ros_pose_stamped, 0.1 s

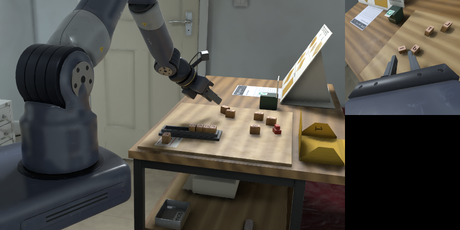R 695 133 66, 77 -18 -61, -22 -98 1, 32. Base. Camera -337 -685 405, 69 67 -29, 70 -71 2
pose: {position: {x: 0.6953, y: 0.1335, z: 0.0663}, orientation: {x: 0.892, y: -0.097, z: 0.439, w: 0.052}}
gripper: {position: 0.0317}
base: {forward: 0.0000, left: 0.0000, turn_left: 0.000}

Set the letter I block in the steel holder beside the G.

pose: {position: {x: 0.6960, y: 0.1341, z: 0.0659}, orientation: {x: 0.891, y: -0.099, z: 0.440, w: 0.051}}
